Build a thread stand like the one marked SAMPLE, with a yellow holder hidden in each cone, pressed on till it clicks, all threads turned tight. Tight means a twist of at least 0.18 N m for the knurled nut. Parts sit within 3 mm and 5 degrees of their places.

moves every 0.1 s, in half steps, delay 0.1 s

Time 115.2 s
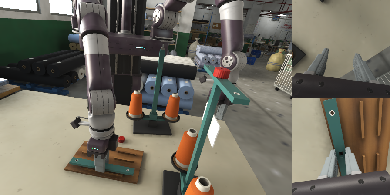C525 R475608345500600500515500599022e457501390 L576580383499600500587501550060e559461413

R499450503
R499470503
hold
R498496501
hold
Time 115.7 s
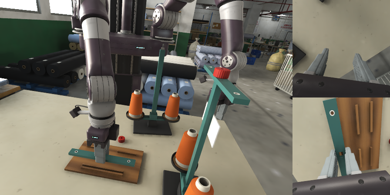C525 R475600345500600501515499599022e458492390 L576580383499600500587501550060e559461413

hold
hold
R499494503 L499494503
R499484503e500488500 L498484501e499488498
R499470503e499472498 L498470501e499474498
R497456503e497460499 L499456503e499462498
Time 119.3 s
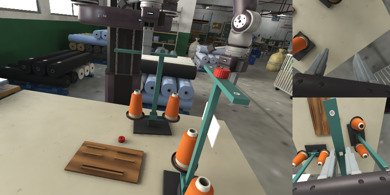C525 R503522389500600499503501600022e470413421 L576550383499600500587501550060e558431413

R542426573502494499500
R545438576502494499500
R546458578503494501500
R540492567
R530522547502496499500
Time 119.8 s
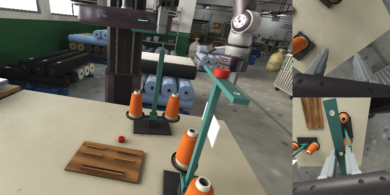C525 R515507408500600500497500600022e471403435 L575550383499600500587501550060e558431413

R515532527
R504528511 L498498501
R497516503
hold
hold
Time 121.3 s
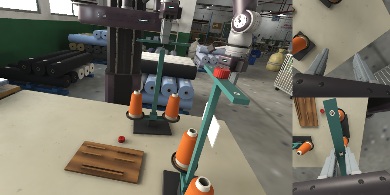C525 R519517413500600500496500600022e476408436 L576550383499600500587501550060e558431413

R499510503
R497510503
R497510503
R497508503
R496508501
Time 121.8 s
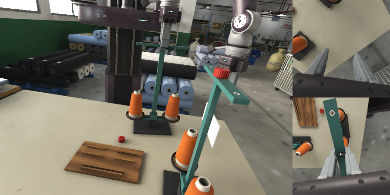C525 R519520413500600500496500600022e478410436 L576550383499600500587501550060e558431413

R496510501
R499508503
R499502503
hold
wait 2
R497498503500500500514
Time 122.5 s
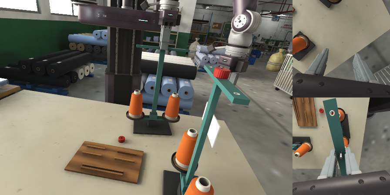C525 R519522413500600500496500600022e479411435 L576550383499600500587501550060e558431413

hold
hold
hold
R498496501
R496478501
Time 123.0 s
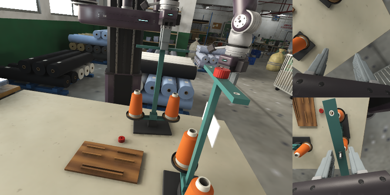C525 R519522413500600500496500600036e479411435 L576550383499600500587501550060e558431413

R494456495
R482446470500496500500
R468448439500490500500
R455466418501486502500
R451492411501484502500
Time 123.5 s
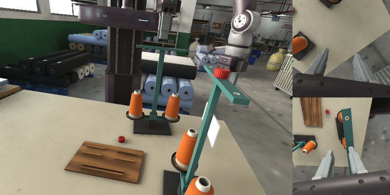C525 R515511404500600501491499600036e473406434 L576550383499600500587501550060e558431413

R452532427498482501500
R457570451498482501500
R463594476498484501500
R470604491498484501500
R471606495497484499500
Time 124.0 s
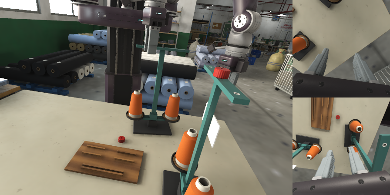C525 R504525390500600501476499597036e471413422 L576550383499600500587501550060e559431413

R471606495497484499500
R471608495497486499500
R473608494497486499514
R472608496500486500500
R472608496500484500500
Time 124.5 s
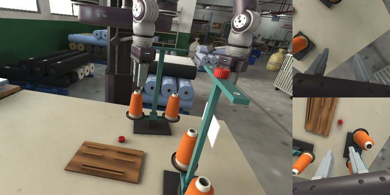C525 R497554388500600501464499593050e475432412 L576550383499600500587501550060e558431413

R472608496497484499500
R471606495497486499500
R472606496497486499500
R472606496497484499500
R472602496497484499500
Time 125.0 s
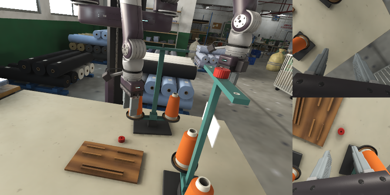C525 R490582386499600502451498587050e476456405 L576550383499600500587501550060e559431413

R473598496497486499500
R478576497497490499500
R485552499497494499500
R492526501497496499500
R496510501
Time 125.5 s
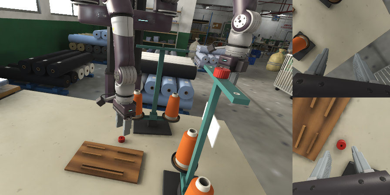C525 R485602385500600501443499582050e472478403 L576550383499600500587501550060e559431413

hold
hold
R496516501
R494534502
R495544504
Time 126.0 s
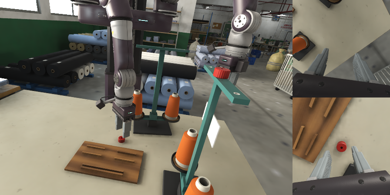C525 R485605385500600501443499582050e472480404 L576550383499600500587501550060e559431413

R496540501
R498530501
R499520503
R499510503
hold
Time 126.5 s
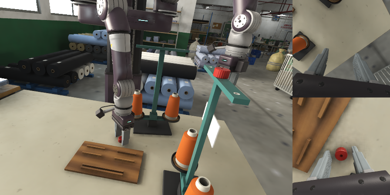C525 R485614385500600501443499582050e470491405 L576550383499600500587501550060e559431413

hold
R498498501500502500460
R498498501500502500460
R499498503500500500465
hold
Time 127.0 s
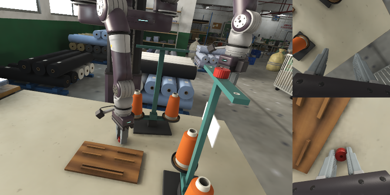C525 R485614385500600501443499582026e470491406 L576550383499600500587501550060e559431413

R498494501
R498474501
R499452503
R504426505500496500500
R513406508500490500500
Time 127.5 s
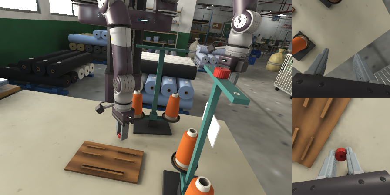C525 R485607385500600500443500582026e471486404 L576550383499600500587501550060e559431413

R521398512503484501500
R528398516503482501500
R531398517503480501500
R533398517503478501500
R531398517503478501500
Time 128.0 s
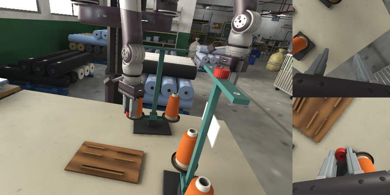C525 R492581388500600500431500572026e476460406 L576550383499600500587501550060e559431413

R530398516502480499500
R530398516502480499500
R533396517501478502500
R533396517501478502500
R531398517503478501500
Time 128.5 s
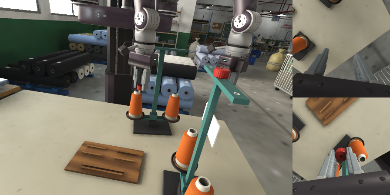C525 R501554391500600500418500558026e478436413 L576550383499600500587501550060e559431413

R531396517503478501500
R531396517503480501500
R533396517500480500500
R531396517500478500500
R533400525503476501500
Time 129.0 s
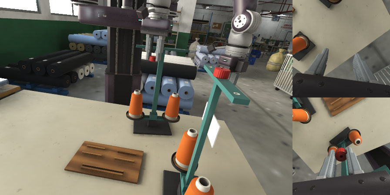C525 R510527395500600499409500541026e476417423 L576550383499600500587501550060e559431413

R533410538503476501500
R529440558502474499500
R524472576502474499500
R516496570501480502500
R508506550500488500500
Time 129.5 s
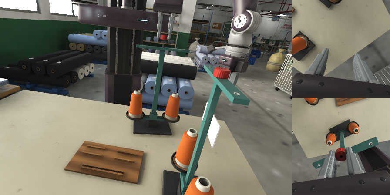C525 R518511408500600500402500520026e474406434 L576550383499600500587501550060e559431413

R502508525
R499502509
hold
hold
hold
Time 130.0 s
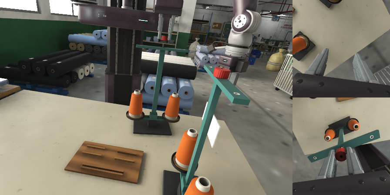C525 R518513412500600500401500517026e475406437 L576550383499600500587501550060e558431413

R497502503
R497504503
R497508503
R499510503
R499510503
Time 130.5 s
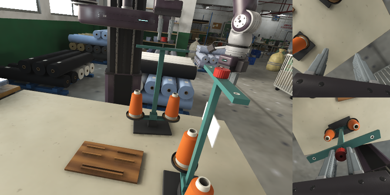C525 R518514413500600500401500517026e475407437 L576550383499600500587501550060e559431413

R497508503500500500500
R497510503
R496510501
R496510501
R498510501
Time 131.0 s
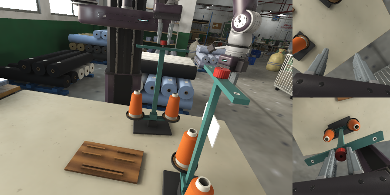C525 R518517413500600500401500517026e476408436 L576550383499600500587501550060e558431413

R499508503
hold
hold
R496498501
hold
hold
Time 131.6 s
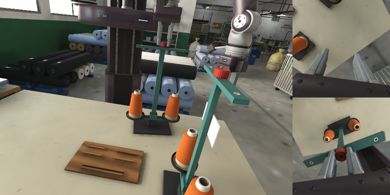C525 R518518413500600500401500517026e477409436 L576550383499600500587501550060e559431413

R499498503
hold
hold
hold
R497498503500544500500
R497498503500588500500
